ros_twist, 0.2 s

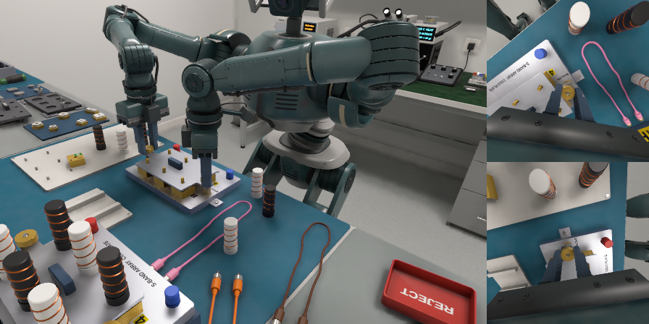R 415 -138 58, 0 0 -100, -100 0 0, 23. L 415 66 58, 0 0 -100, 71 71 0, 23. Base. Camera 823 506 430, -67 -56 -49, -65 76 3

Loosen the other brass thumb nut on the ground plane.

right_twist: {linear: {x: 0.000, y: 0.000, z: -0.002}, angular: {x: 0.01, y: 0.00, z: 2.08}}
right_gripper: {position: 0.000}
left_twist: {linear: {x: 0.000, y: 0.000, z: 0.000}, angular: {x: 0.00, y: 0.00, z: 2.09}}
left_gripper: {position: 0.000}
cmd_vel: {linear: {x: 0.000, y: 0.000}, angular: {z: 0.00}}
